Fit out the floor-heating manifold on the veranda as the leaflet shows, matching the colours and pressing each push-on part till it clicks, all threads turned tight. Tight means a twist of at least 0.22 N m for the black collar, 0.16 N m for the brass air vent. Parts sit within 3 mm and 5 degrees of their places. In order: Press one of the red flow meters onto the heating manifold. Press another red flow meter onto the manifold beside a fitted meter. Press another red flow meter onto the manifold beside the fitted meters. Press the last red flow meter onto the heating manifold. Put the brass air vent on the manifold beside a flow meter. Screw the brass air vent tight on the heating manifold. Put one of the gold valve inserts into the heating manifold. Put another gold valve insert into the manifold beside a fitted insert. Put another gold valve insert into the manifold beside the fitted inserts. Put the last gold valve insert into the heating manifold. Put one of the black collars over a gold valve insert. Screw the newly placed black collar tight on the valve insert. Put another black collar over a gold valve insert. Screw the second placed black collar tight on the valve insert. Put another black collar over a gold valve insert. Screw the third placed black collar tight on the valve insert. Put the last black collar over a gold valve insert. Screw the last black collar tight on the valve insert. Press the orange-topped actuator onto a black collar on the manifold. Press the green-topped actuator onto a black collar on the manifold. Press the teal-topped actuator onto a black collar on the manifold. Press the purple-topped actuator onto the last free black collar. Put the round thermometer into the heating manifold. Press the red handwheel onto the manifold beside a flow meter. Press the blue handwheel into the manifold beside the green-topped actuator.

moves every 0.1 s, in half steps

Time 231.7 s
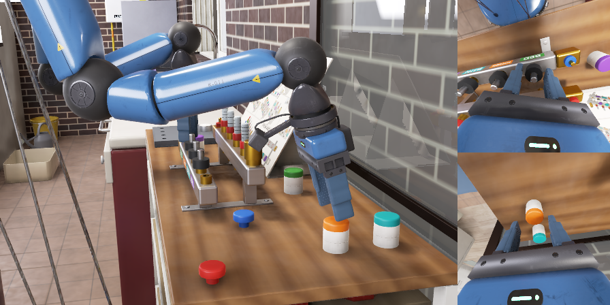C515 R540575443525597504482500598058e447528457 L474571557500600501513500599044e398533569

L500500500500390500500
L500500500500390500500
L500500500500388500500
L500500500500390500500
L500500500500390500500
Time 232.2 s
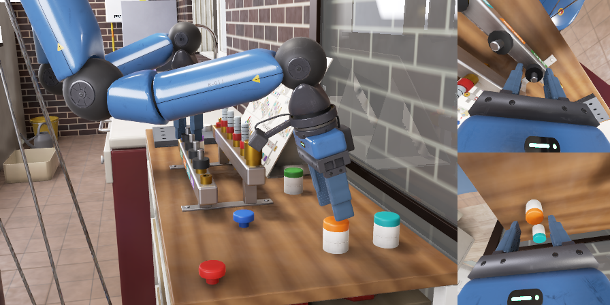C515 R540575443525597504482500598058e447528457 L474571557499600500421499561044e398533569

L499498498500390500500
L499498498500390500500
L498500501499390498500
L498500501500390500500
L500500500500390500500
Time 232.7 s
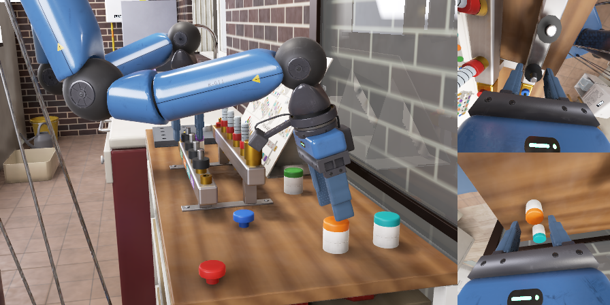C515 R540575443525597504482500598058e447528457 L474571557500600500408500462044e398533569

L502500499500390500500
L500500500500390500500
L500498500500398500460
L498498501500434500460
L498500501500476500460
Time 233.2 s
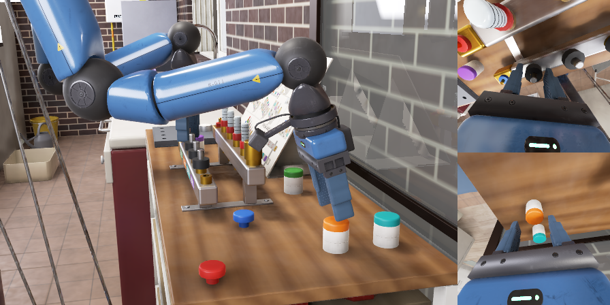C515 R540575443525597504482500598058e447527457 L474571557500600500464500407036e398533569

L500500500500496500500
L500500500500500500490
L500500500500500500490
L500500500500500500490
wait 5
L500500500500546500500
L500500500500592500500
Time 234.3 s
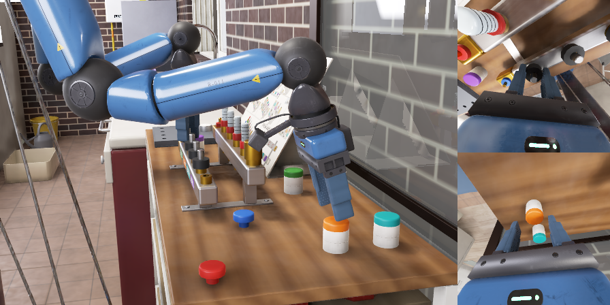C515 R540575443525597504482500598058e447528457 L474571557500600500443500418033e398533569

L500500500500608500500
L500500500500610500500
L500500500500610500500
L500500500500610500500
L500500500500610500500
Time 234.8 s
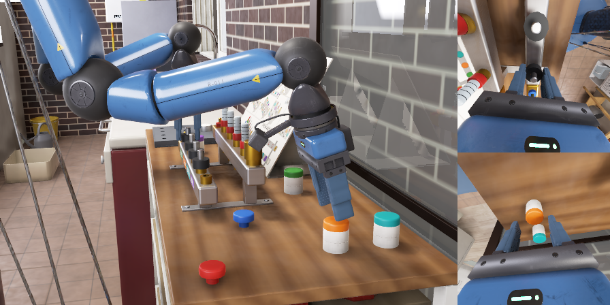C515 R540575443525597504482500598058e447528457 L474571557499600500400499507033e398533569

L500500500499610498500
L500500500499610498500
L500500500499610498500
L500500500499610498500
L500500500499610498500
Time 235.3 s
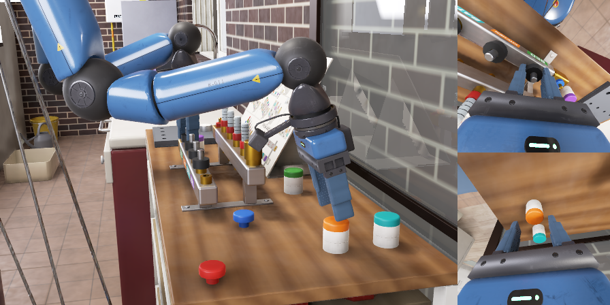C515 R540575443525597504482500598058e447527457 L474571557499600500455499589033e398533569

L500500500499610498500
L500500500499610498500
L500500500499610498500
L500500500500610500500
L500500500500610500500
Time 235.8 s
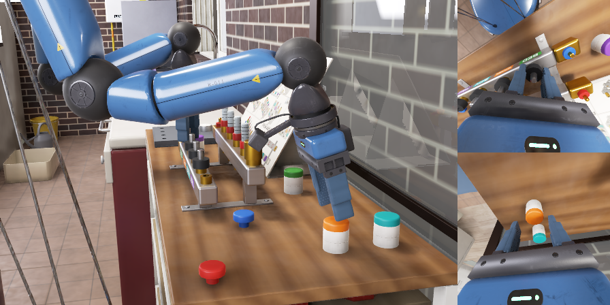C515 R540575443525597504482500598058e447528457 L474571557500600501555499584033e398533569

L500500500500610500500
L500500500500610500500
L500500500500610500500
L500500500500610500500
L500500500500610500500
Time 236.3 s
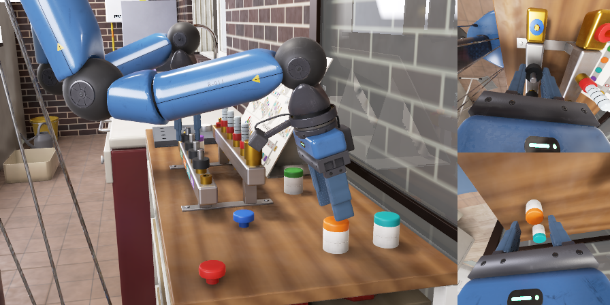C515 R540575443525597504482500598058e447528457 L474571557500600500600500495033e398533569

L500500500500610500500
L500500500500610500500
L500500500500610500500
L500500500500610500500
L500500500500610500500
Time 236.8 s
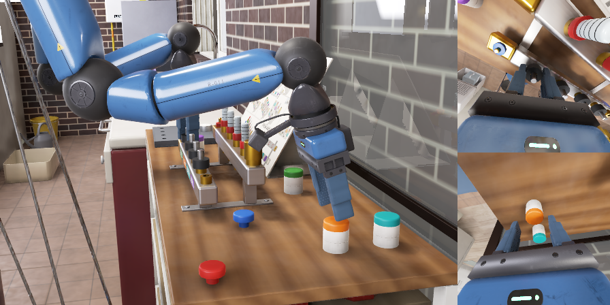C515 R540575443525597504482500598058e447527457 L474571557500600500546500411033e398533569

L500500500500604500511
L500500500500568500500
L500500500500520500500
L500500500500460500500
L500500500500414500500
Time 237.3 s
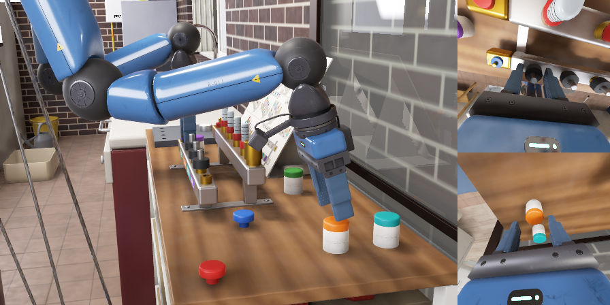C515 R540575443525597504482500598058e447528457 L474572557500600500530500405044e398533569

L500500500500394500500
L500500500500390500500
L500500500500390500500
L499498498500390500500
L499498498500388500500
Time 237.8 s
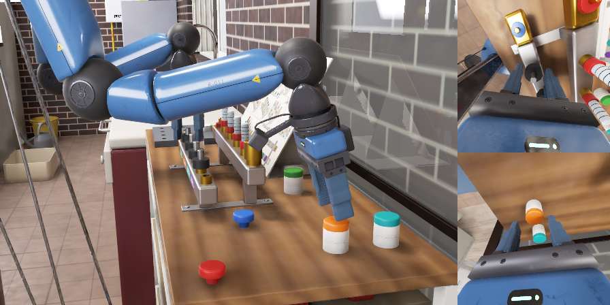C515 R540575443525597504482500598058e447528457 L474571557501600500597499477044e398533569

L500500500500390500500
L500500500500390500500
L500500500498390501500
L498500501498390501500
L498500501500390500500
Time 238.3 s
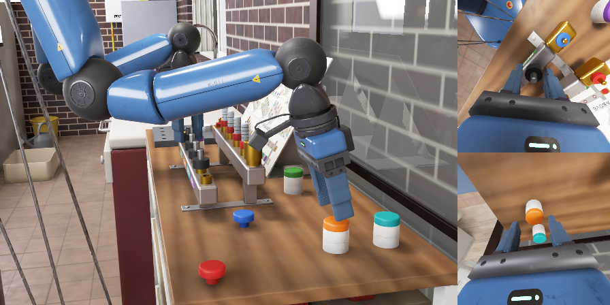C515 R540575443525597504482500598058e447528457 L474572557500600500568500573044e398533569

L500498500500390500500
L500498500500390500500
L500500500500390500500
L500500500498390501500
L500500500498390501500
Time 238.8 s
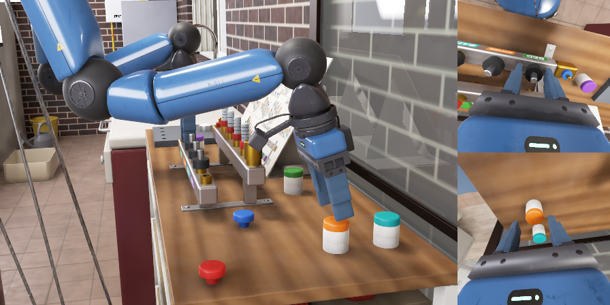C515 R540575443525597504482500598058e447528457 L474572557500600500481500598044e398533569

L500500500500390500500
L500500500500390500500
L499500498500390500500
L499498498500390500500
L498498501500390500500
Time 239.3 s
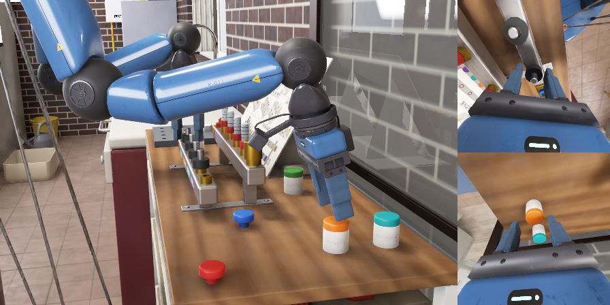C515 R540575443525597504482500598058e447528457 L474571557500600500403500524044e398533569

L498500501500390500500
L500500500500390500500
L500500500500390500500
L500500500500390500500
L500500500500390500500
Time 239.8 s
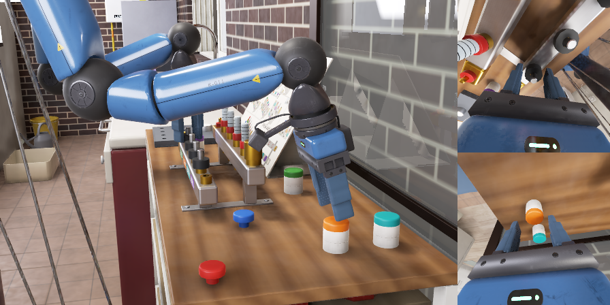C515 R540575443525597504482500598058e447528457 L474572557500600500431500428044e398533569

L500500500500396500460
L500498500500434500460
L500498500500476500460
hold
L500500500500500500460
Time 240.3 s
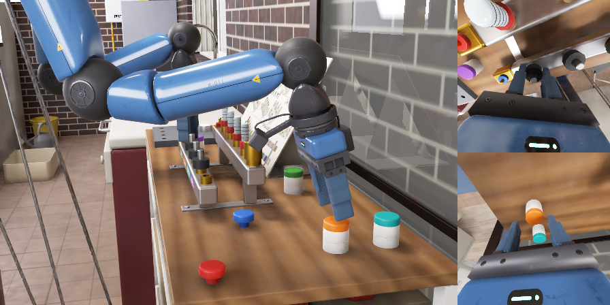C515 R540575443525597504482500598058e447527457 L474571557500600500465500406032e398533569

hold
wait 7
L500500500500546500500
L500500500500592500500
L500500500500608500500
L500500500500610500500
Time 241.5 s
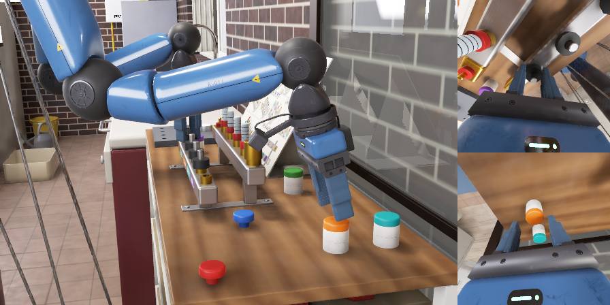C515 R540575443525597504482500598058e447528457 L474571557500600500421500439032e398533569

L500500500500610500500
L500500500500610500500
L500500500500610500500
L500500500500610500500
L500500500500610500500
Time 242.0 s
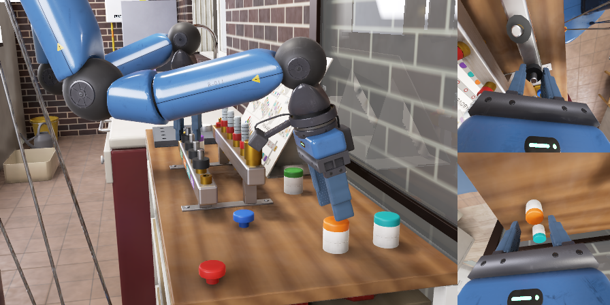C515 R540575443525597504482500598058e447528457 L474572557500600500407500537032e398533569

L500500500500612500500
L500500500500610500500
L500500500500610500500
L500500500500610500500
L500500500500610500500
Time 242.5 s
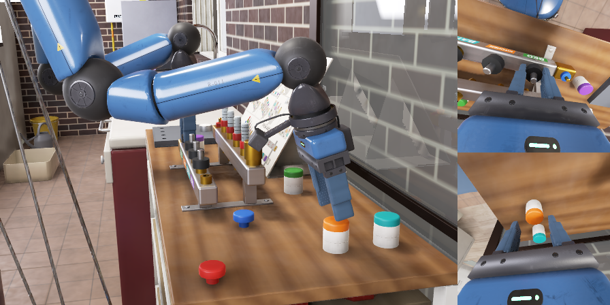C515 R540575443525597504482500598058e447527457 L474572557500600500485500599032e398533569

L500500500500610500500
L500500500500612500500
L500500500500612500500
L502500499500606500500
L502500499500586500500
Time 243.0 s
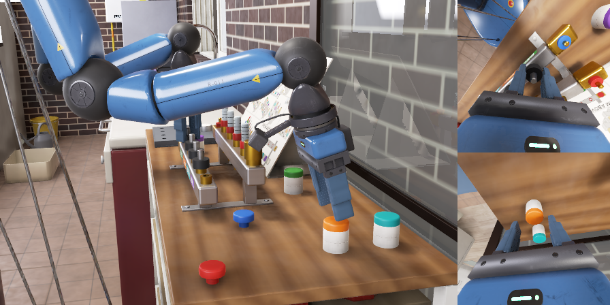C515 R540575443525597504482500598058e447527457 L474572558500600500571500570032e398533569

L502500499500566500500
L500500500500548500500
L500500500500532500500
L500500500500518500500
hold
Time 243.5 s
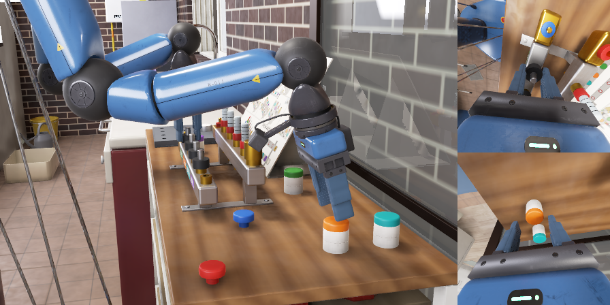C515 R540575443525597504482500598058e447527457 L474572557500600500596500529032e398533569

hold
R501520502 L500500500500504500516
R501542504
R501546504
R501536502500500500460
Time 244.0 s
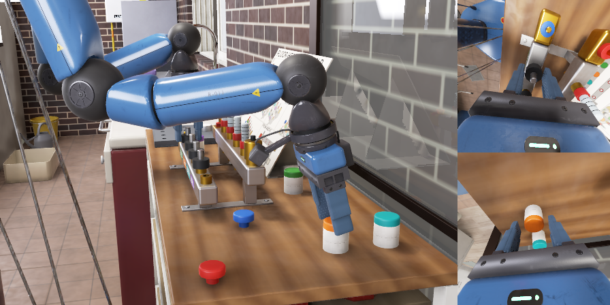C515 R540581444525597505482500598058e447528457 L474572557500600500596500529037e398533569

R500524500500500500460
R499514498500500500460
hold
R498500501
R498500501500500500460
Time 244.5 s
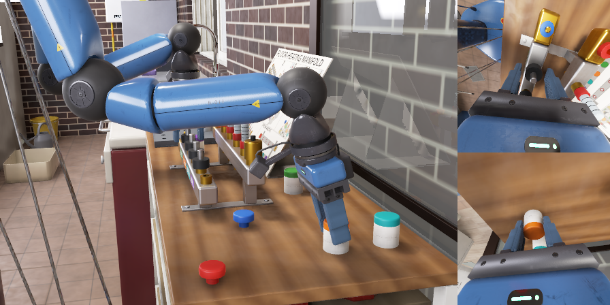C515 R540585444525597505482500598039e447528457 L474572557500600500596500527048e398533569

R500500500500500500490
R500500500500500500490
R500500500500500500490
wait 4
R496480505 L500482500496498498500
R491458512 L498466501493494498500
R481442530 L496466508486484495500
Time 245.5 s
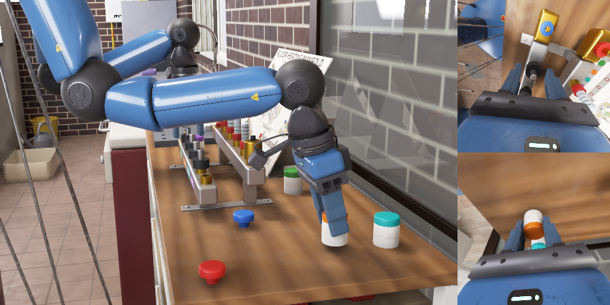C515 R539581445525597505482500598039e446528458 L474568557501600498596500529048e398533569

R466436551 L494472515482476493500
R458432563 L492478526485468494500
R454432568502500499500 L495482532492464496500
R454432571 L499484534496464498500
R454434571500500497500 L504488535498464497510
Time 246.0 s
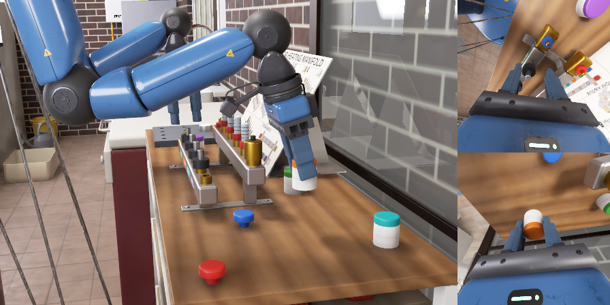C515 R528563462526596505482500598039e437531462 L473562564508599488583500556048e394533569

R456436570 L507492535498462497500
R456436570502500499500 L509494534499462498500
R454436574503500498500 L509494534499462498500
R452442575502498496500 L510494535498462497500
R449458578502498496500 L510496535498464497500
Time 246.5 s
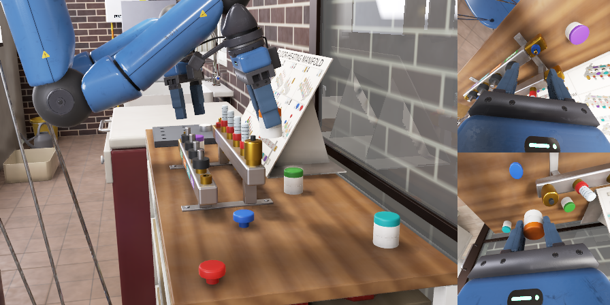C515 R516546482530595505482500598039e431532466 L476560574515598490557500582058e394533568

R447474582502500496500 L511496534498464497500
R444486584502500496500 L511496534499462496500
R441494587500498497500 L510494533499462496500
R442502588 L509494534500464497500
R442512588 L510496535500464497500
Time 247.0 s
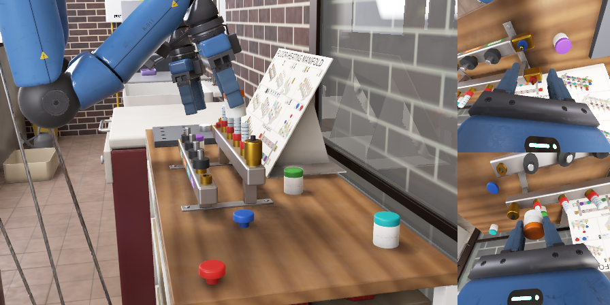C515 R500542505533594505481501598039e425532468 L478559583521598495525500597058e395533568

R441522587501500504500 L510496535499462496500
R441528587501500507500 L510496535499462496500
R442530588501500507500 L509496534500464497500
R443530587501500507500 L509496531500468497500
R449528578501500507500 L508496527500472497500
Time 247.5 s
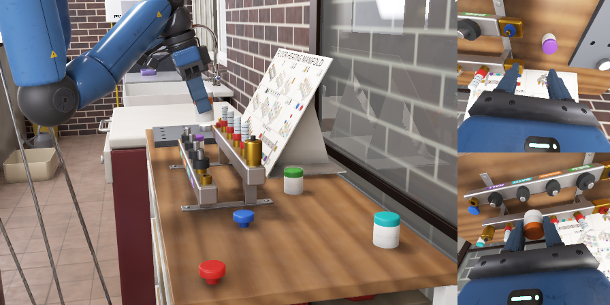C515 R486548526529596505482500598039e424532471 L481558592524597501494500600058e397533569

R456526564499502506500 L506498521500480497500
R470526543 L501498512502490499500
R484524522
R495518509
R498510501 L500500497
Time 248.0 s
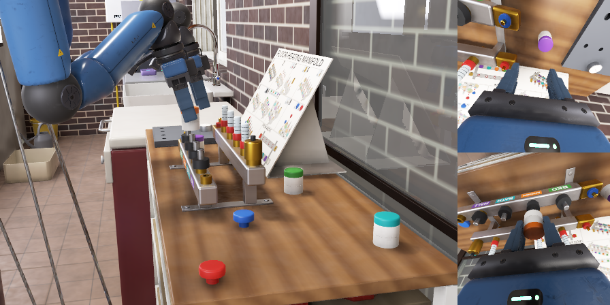C515 R477556539526596504483500599039e424532474 L482558596525597505482500598058e398533569

hold
hold
hold
hold
hold
